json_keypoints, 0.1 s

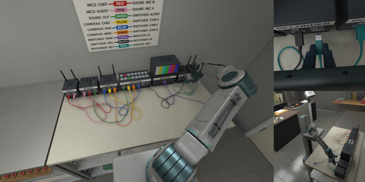R 635 -423 53, 43 -1 -90, -2 -100 0, 14. Base. Camera 1 134 737, 66 -13 -74, -20 -98 0
{"arm": {"points": [583.9, -421.9, 160.9, 635.8, -406.3, 52.5, 635.1, -440.1, 52.6]}, "base": [0.0, 0.0, 0.000]}

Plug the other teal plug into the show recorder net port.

{"arm": {"points": [584.8, -422.4, 160.9, 636.5, -413.4, 52.5, 636.2, -433.4, 52.6]}, "base": [0.1, 0.0, 0.000]}
